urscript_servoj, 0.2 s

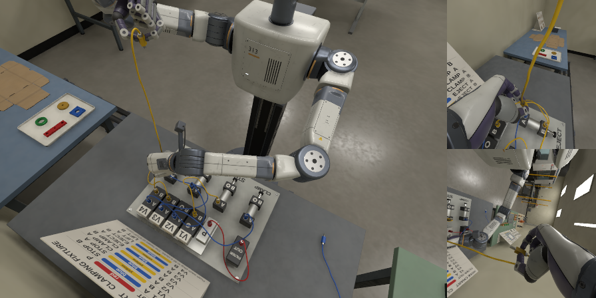R joints 109 55 -60 91 138 -79 -93, 488 -165 614, 63 52 -58, -64 77 0, 3, tips 17 33 107, 18 57 108, 7 45 62, -10 44 56, -22 42 51. L joints 73 10 -75 73 98 -55 17, 531 -164 217, -50 -37 -79, -64 76 5, 1, tips 15 -35 124, 16 -58 125, 6 -44 73, -10 -41 64, -22 -39 58. Torso joints 764. Base. Camera 814 210 897, -51 -26 -82, -50 87 3
servoj([1.8944, 0.9518, -1.0501, 1.5903, 2.4159, -1.3743, -1.6250]) # right
rq_move(248) # right
set_thumb([0.017, 0.033, 0.107]) # right
set_index([0.018, 0.057, 0.108]) # right
set_middle([0.007, 0.045, 0.062]) # right
set_ring([-0.010, 0.044, 0.056]) # right
set_little([-0.022, 0.042, 0.051]) # right
servoj([1.2676, 0.1685, -1.3121, 1.2792, 1.7089, -0.9521, 0.2948]) # left
rq_move(252) # left
set_thumb([0.015, -0.035, 0.124]) # left
set_index([0.016, -0.058, 0.125]) # left
set_middle([0.006, -0.044, 0.073]) # left
set_ring([-0.010, -0.041, 0.064]) # left
set_little([-0.022, -0.039, 0.058]) # left
set_torso([0.764])
set_base([0.000, 0.000, 0.0000])

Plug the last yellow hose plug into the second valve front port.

servoj([1.8556, 0.9893, -1.0466, 1.6326, 2.4049, -1.3491, -1.6365]) # right
rq_move(255) # right
set_thumb([0.018, 0.040, 0.103]) # right
set_index([0.020, 0.048, 0.102]) # right
set_little([-0.022, 0.042, 0.050]) # right
servoj([1.2686, 0.1818, -1.3159, 1.2821, 1.6946, -0.9513, 0.2788]) # left
rq_move(255) # left
set_thumb([0.019, -0.064, 0.110]) # left
set_index([0.022, -0.030, 0.111]) # left
set_middle([0.006, -0.044, 0.070]) # left
set_ring([-0.010, -0.041, 0.061]) # left
set_little([-0.020, -0.040, 0.055]) # left
set_base([0.000, 0.000, -0.0004])
